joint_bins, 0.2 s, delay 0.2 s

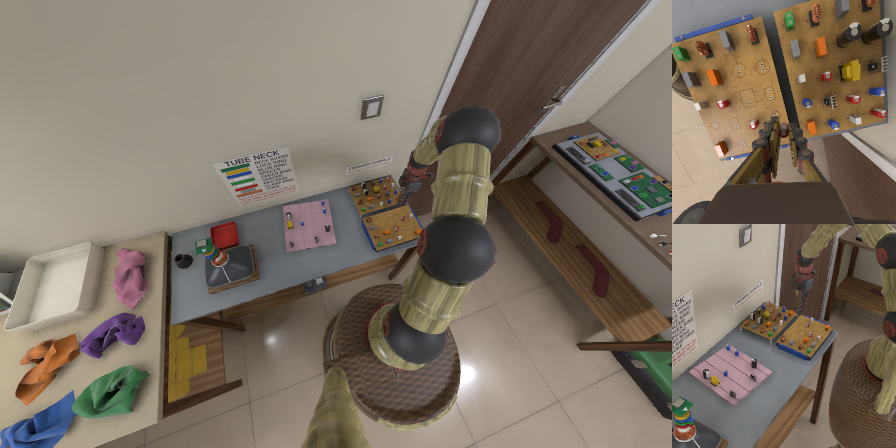R joints 27 31 35 79 1 35 -112, 579 -275 108, 0 1 -100, 99 -11 0, 13. Torso joints 268. Camera 43 173 1002, 47 -11 -88, -22 -97 0

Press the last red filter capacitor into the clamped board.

130 137 129 123 127 123 117 0 128
